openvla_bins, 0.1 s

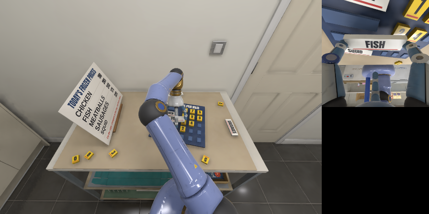R 81 76 757, 1 95 30, 87 14 -48, 125, tips 0 -76 148, 64 39 148, -53 31 151. Base. Camera 681, 0 -70 -71

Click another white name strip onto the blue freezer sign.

115 133 126 128 136 136 197 128 128 128 128 128 128 128 128 128 128 128 128
